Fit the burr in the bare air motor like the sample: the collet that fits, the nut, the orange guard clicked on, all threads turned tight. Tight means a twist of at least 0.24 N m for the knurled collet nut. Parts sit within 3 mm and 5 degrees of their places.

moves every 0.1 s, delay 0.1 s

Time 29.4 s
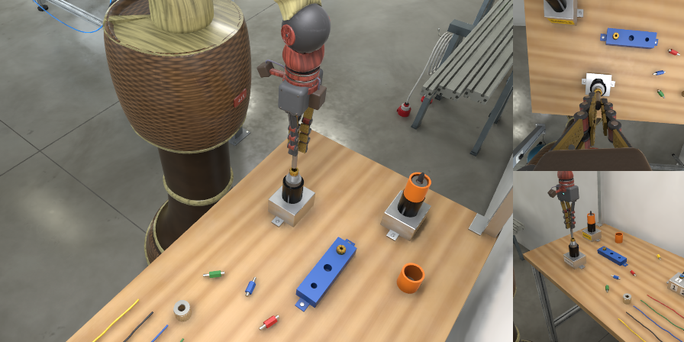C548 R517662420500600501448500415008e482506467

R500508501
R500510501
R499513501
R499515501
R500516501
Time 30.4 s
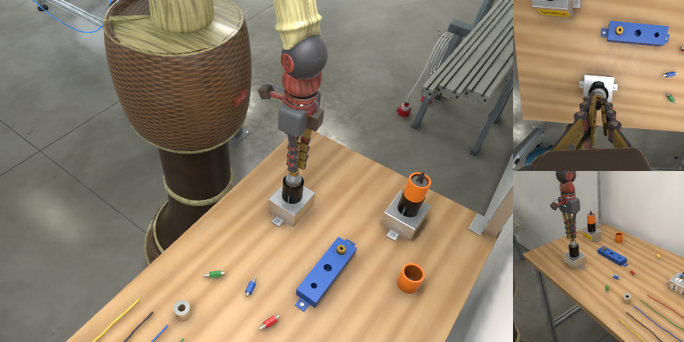C548 R517674420500600500448500415008e487513461

hold
R500499501
hold
R500499500
hold
hold
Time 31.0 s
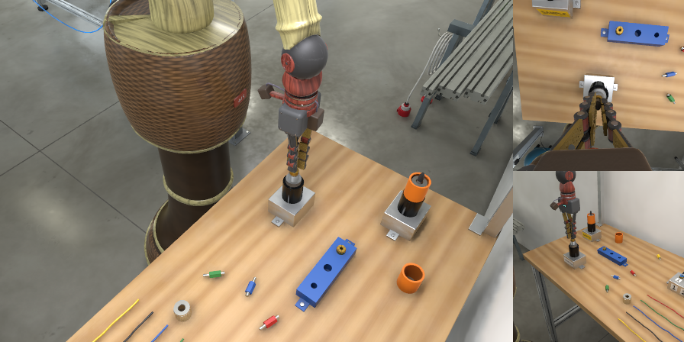C548 R517674420500600501448500415008e487513461

hold
R500499501499500500515
hold
hold
hold
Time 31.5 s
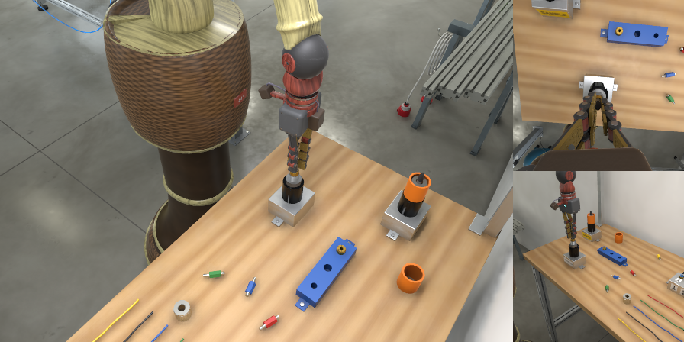C548 R517674420500600500448500415016e487513461

hold
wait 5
R499498501
hold
hold
R499491501
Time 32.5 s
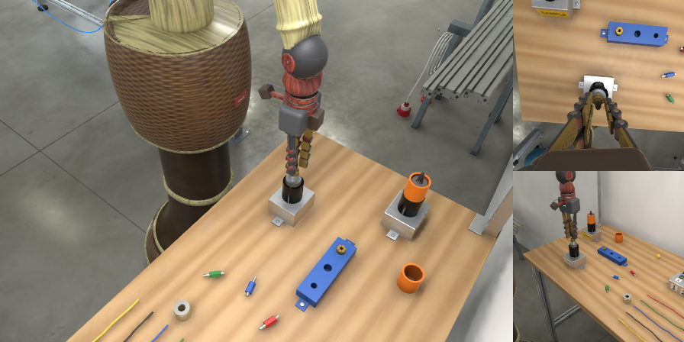C548 R517674420500600500448500415023e487513461

R498482500500500500529
R497469498500497500500
R492464494500494500500
R482469482500490500500
R471482469500487500500
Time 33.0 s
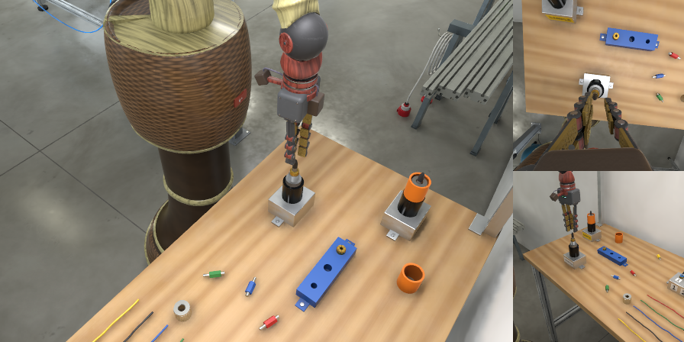C548 R514661416500600499455500411024e480505466

R465495460501484500500
R464503458501484501500
R464508459500484501500
R464511461499484501500
R464513463499484500500
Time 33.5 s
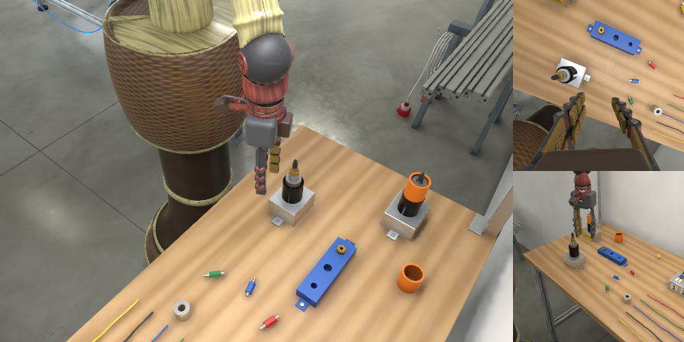C548 R494663393501600501485501401052e472510454

R464515463499484501500
R465517463498484501500
R466519463498484501500
R467520464499484500500
R467522464499484501500
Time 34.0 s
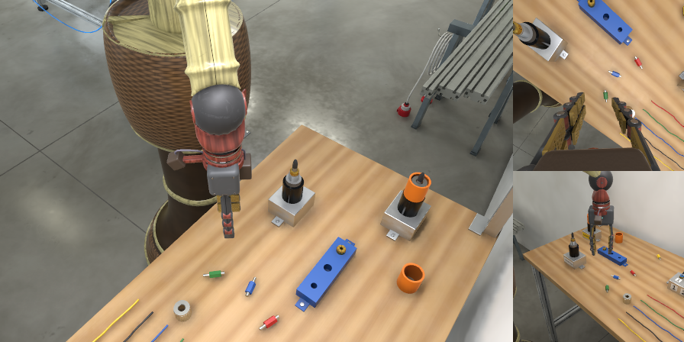C548 R479672375501600501510501401052e464520439

R468524465499484501500
R469526466498484501500
R470529467498484500500
R471531469499484500500
R475534474499485500500
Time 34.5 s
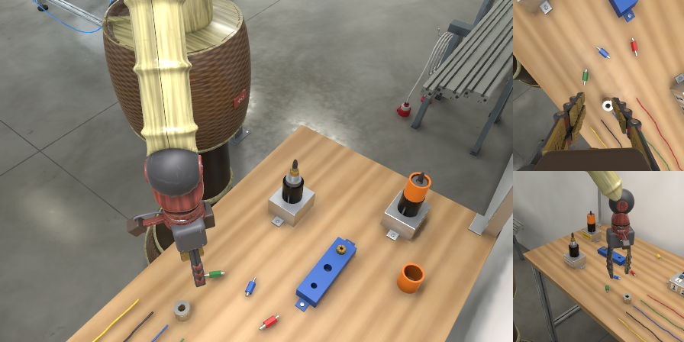C548 R463687357501600501538501408052e456537424

R481534480498487501500
R489529489498490501500
R494520495499493501500
R498509500499496500500
R499502501
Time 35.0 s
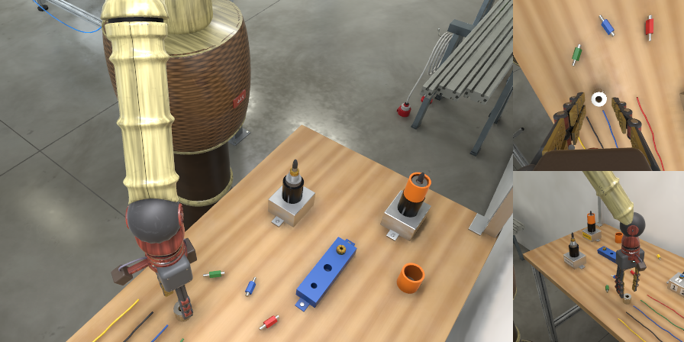C548 R457700351500600501553501415052e454549417

R500498501
hold
hold
hold
R500503500
R499509500
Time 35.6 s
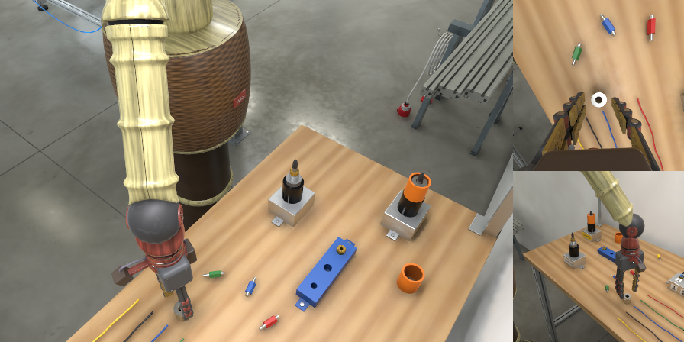C548 R457700351500600500553500415052e454549417

R499515501
R499517501
R499515501
R499511501
R500505502
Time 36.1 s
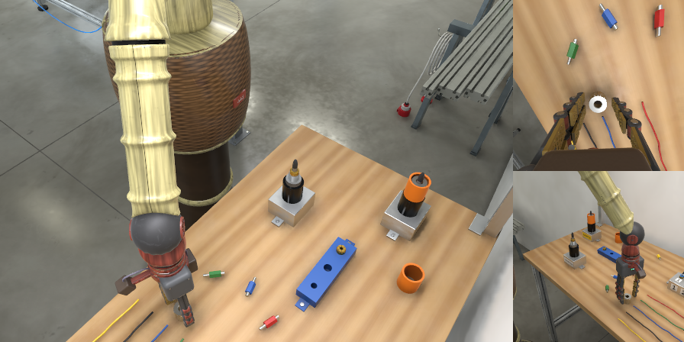C548 R457708350500600501553500415052e453556415

R500501502
hold
R500498502500500500460
R500498501500500500460
R500498501500500500460
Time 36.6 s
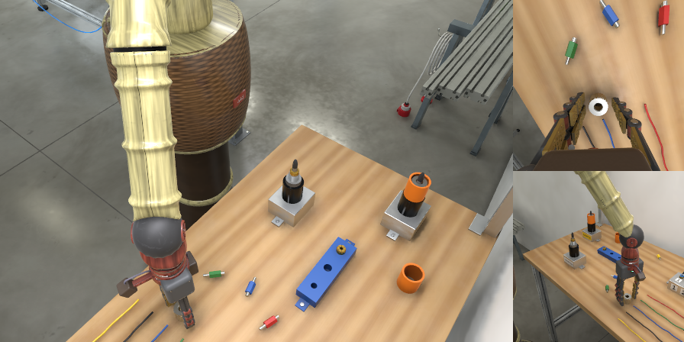C548 R457710350500600501553500415052e454556414

hold
hold
R499498502499500500460
R499498502499500500462
hold
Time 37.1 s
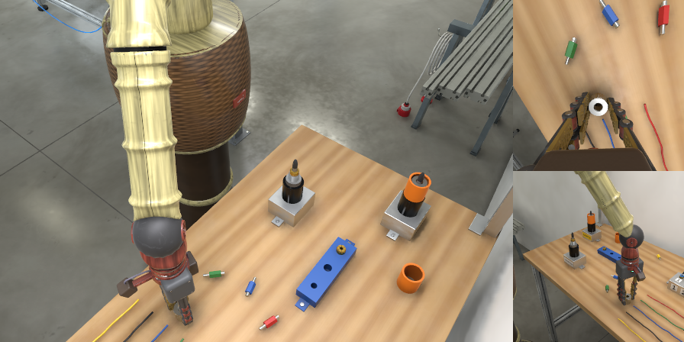C548 R457710350500600500553500415034e454556415

hold
R500498501
hold
R500498501500500500500
hold
R500497501
R500490501500499500500
